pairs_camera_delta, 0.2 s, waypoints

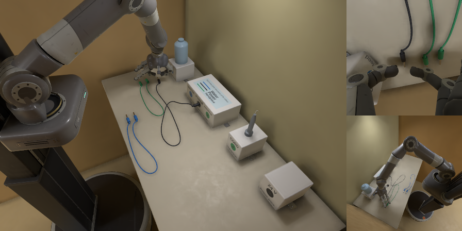R -88 -234 1274, -4 45 89, -100 4 -6, 24, tips 0 -25 158, 30 124 157, 0 22 160, -30 124 157. Base. Camera 816, -3 -69 -72

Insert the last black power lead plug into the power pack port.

position x=+1 y=+16 z=+17 rotation rx=-0.2 ry=-4.5 rz=-4.7 grip=+1 thumb thumb_x=+0 thumb_y=+0 thumb_z=-1 index index_x=+0 index_y=-1 index_z=+1 middle middle_x=+0 middle_y=+0 middle_z=+0 ring ring_x=+0 ring_y=-1 ring_z=+1 | base forward=+0 left=+0 turn_left=+0.0
